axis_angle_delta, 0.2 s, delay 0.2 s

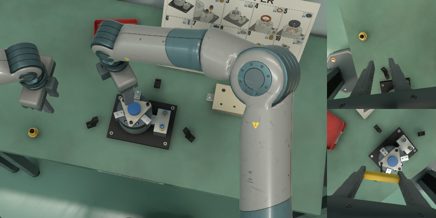R 541 115 214, 0 0 -100, -82 -57 0, 79. L 494 304 159, 0 0 -100, 100 -8 0, 36. Base. Camera 119 -40 1328, 32 3 -95, 13 -99 1

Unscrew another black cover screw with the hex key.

right position: -0.1 0.0 -0.8; rotation: -0.01 0.01 -1.00 12.1; gripper: 6.9
left position: 0.0 0.0 0.0
base: 0.0 0.0 0.0
